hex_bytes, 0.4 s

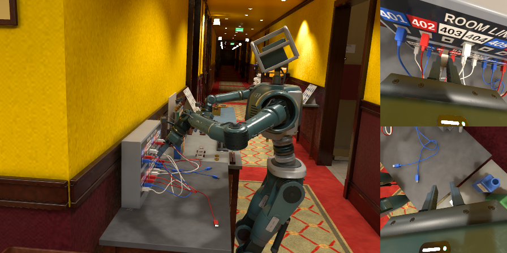R 67 453 2090, -33 82 -46, -82 0 58, 29. L -115 437 1512, -59 80 6, 9 0 100, 15. Base. Camera 645, 1 20 98, 100 -4 0

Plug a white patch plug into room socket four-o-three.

800800800800800800BD1876807846800800800FFF800800800
